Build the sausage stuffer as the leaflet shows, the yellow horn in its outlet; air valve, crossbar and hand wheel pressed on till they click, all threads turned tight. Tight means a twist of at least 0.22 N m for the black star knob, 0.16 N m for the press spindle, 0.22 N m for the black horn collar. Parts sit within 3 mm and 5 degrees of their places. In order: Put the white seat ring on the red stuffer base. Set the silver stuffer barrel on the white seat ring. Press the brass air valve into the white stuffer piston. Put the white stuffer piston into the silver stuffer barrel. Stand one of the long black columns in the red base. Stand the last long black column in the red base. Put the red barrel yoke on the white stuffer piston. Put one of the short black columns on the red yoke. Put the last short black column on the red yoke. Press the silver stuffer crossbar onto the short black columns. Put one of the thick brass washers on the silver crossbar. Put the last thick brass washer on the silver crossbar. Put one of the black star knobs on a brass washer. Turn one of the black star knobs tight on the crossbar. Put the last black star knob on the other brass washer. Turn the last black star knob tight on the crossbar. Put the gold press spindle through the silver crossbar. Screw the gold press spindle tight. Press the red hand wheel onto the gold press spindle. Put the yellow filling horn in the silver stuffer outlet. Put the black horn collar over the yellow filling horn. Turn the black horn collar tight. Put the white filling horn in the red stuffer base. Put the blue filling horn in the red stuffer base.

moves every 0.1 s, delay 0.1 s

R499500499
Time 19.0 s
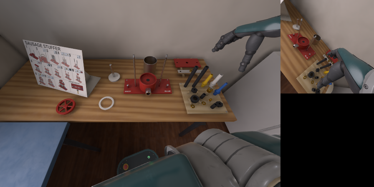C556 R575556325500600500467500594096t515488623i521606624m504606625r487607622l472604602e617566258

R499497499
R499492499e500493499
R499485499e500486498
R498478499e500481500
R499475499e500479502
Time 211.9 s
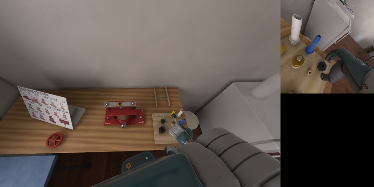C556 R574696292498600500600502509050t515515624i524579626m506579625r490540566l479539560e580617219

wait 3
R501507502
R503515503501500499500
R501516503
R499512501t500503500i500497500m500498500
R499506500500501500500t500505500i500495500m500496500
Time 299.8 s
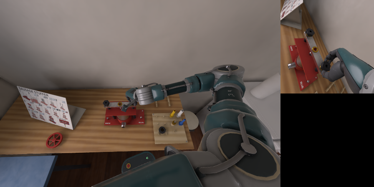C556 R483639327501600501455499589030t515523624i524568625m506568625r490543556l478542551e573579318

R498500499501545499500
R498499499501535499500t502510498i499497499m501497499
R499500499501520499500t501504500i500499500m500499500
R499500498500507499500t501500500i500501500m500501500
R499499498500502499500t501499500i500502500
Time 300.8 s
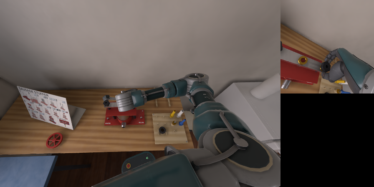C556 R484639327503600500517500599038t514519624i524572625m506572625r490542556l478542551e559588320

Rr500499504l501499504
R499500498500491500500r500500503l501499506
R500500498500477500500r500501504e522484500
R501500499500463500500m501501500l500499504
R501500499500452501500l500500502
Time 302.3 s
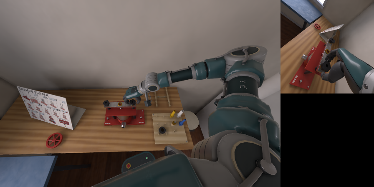C556 R484639326497600503400497501046t515516624i524577625m507578625r490540566l479539559e582555317

R499500498499470500500
R500500498499466500500
R499498498500463501500
R499499498500456501500
R499499499500449500500e464507517
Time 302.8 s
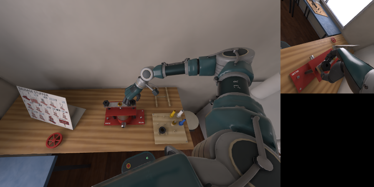C556 R484639326495600501420496440046t515516624i524577625m507578625r490540566l479539559e574562321

R499499499500445500500
R499499500500443499500e449503518
R500499500500443499500
R499499500501443499500e452497511
R499499500501443499500
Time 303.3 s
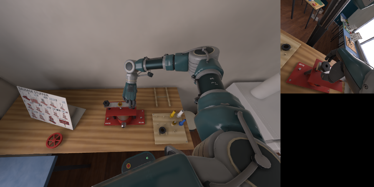C556 R485639326494600495511496401046t515516624i524577625m507578625r490540566l479539559e550563329

R499499501501444499500t500501500i500499500m500499500e457491506
R499500501501451499500t500505500i500496500m500495500
R499499501502461499500
R500499500501477499500i500496500m500495500
R500499499501491499500t500504500i500496500m500495500
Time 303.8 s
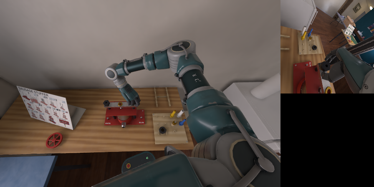C556 R485639327498600493581498441040t515519624i524574625m507574625r490540566l479539559e536560331

R500500499i500496500m500495500
R499500499501501500500t500503500i500496500m500495500
R499500499500511500500t500503500i500496500m500501500
R499500499500525500500t500504500i500499500e513504499
R500501498500540500500t501500500m499498499
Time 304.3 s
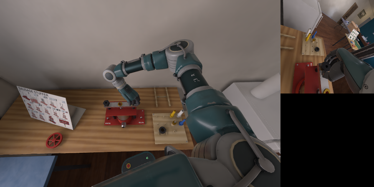C556 R485639327499600494582498442032t515523624i524569625m507571626r490540566l479539559e536560332

R500501497500550500500t501504499i499498499m499493498r500500499l500500499e531506497
R500501497500555500500t501508498i499494499m499491498r500500497l501500497
R500501497501556500500t501511498i499494499m500492498e544505492
R500501497501557501500t500512498i499493499m500492498r500500497
R499501498500557501500t500513497r500500497l501500498e550500485
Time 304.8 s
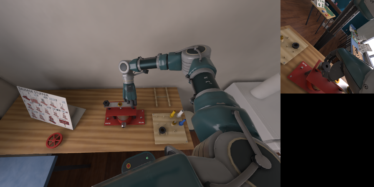C556 R485639327496600497494497400030t515524624i524568625m506570625r490540563l479539557e558563328

R499502498500556500500l500500498
R498502498501555500500r500500497l500500498e545494481
R498502499501550501500r500500497l500500498
R499502499501542501500e525489487
R499502500501537500500r500501497l500501498e514481493
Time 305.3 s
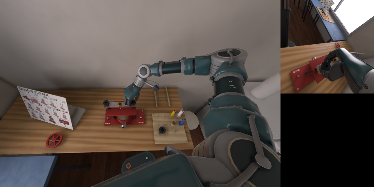C556 R484639327495600501417496444029t515525624i524568625m506569625r491540560l479539554e576561321

R499502501501532500500
R499502501501526500500e503483499
R499502501501523500500t499513497r499501499l500501499
R499502500501522499500
R499502500501521499500
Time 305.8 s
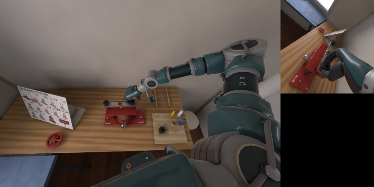C556 R484639327497600502400497502029t516524624i524568625m506569625r490541557l478541552e581552319

R499502500501525499500t498513497r500502499l500501499
R499502500501532499500
R499502501502536499500
R499502501502541499500e492529500
R499502501502549499500
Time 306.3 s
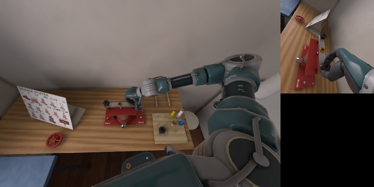C556 R483639326499600502412498548029t515524624i524567625m506569625r490543556l478542551e584564316

R499502501502555499500e465530514
R499501501501557499500
R499501501501552499500
R500500500501543498500e459524508
R500500499501529498500t501507499i500498500m500497500
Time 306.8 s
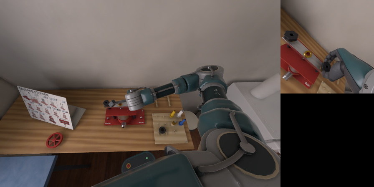C556 R483639327501600500490500599029t513523624i524566625m506569625r490543556l478542551e566580321

Rt501500500i500501500m500499500
Rt501499500m500501500
Rt501499500i500502500m500502500
Rt500498500i500503500m500502500
Rt500497500i500503500m500503500
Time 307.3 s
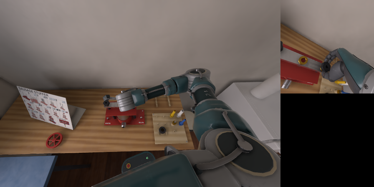C556 R484639327502600500515500599033t514522624i524568625m506570625r490543556l478542551e559584322

Rt501493500i500509500m500506500r500498504l500499503
Rt501496500r500499504
Rr500498507l501498506
R499499499500498500500l500499503
R499500499500487500500r500500504l500500503
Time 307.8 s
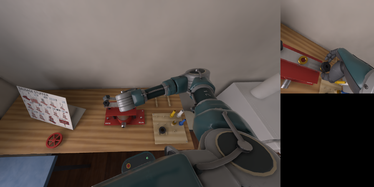C556 R484639327503600500515500599046t514516624i524577625m506577626r490541561l478540555e559584322

R500500498500472500500r500500502l500500502
R501500498500458500500r500500502e540474493
R501500498500449500500
R501500498500444500500r500500502l500500501
R500500498499444501500r500499501e539467485
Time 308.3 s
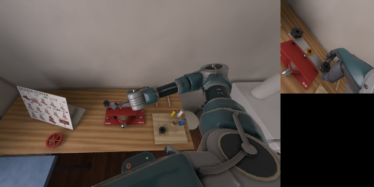C556 R484640327503600502449499586046t514516624i524578625m506577626r490541565l478540558e578572317

R500499498499451501500
R499498499500459501500l501499501
R499499499500463501500e502469503
R500499499499469502500
R499498500499475501500
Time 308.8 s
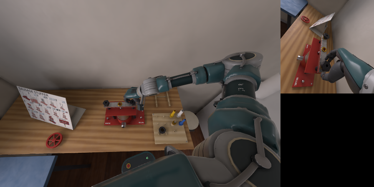C556 R484640326499600503402498521046t514516624i524578625m506577626r490540566l479539559e582556317

R500498500500479500500
R500499500500480500500e493490504
R499500498500479500500e500510500
R499500497500473500500e504529497
R500500497499467500500e502538497
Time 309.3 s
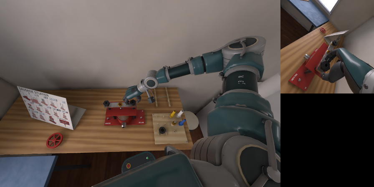C556 R484640327497600502401497485046t514516624i524578625m506577626r490540566l479539559e579552319

R500499497499463501500
R499499498500457501500
R499499499500449500500
R499500499500445500500
R499499500500444500500e451505518
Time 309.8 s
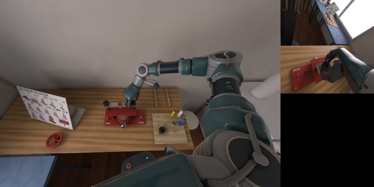C556 R484639326494600500438496421046t514516624i524578625m506577626r490540566l479539559e571564323

R500499500500443499500
R500499500501443499500e450495513
R499499500501444499500e453488510
R499498501502444499500t501501500i500499500m500498500
R499499501502450499500t501505500i500495500m500495500e466491504
